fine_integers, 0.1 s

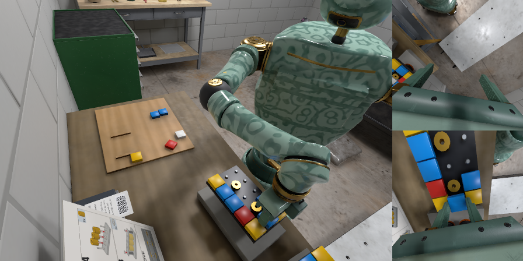R 571 -43 135, 0 0 -100, -84 54 0, 37. L 506 355 257, 0 0 -100, 0 100 0, 110. Base. Camera 882 -148 625, -70 -25 -67, -40 91 7
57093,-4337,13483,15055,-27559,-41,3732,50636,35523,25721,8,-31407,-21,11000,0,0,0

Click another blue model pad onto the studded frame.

57074,-4363,12877,15046,-27546,-33,2722,50627,35538,25721,8,-31409,-26,11000,-2,1,1
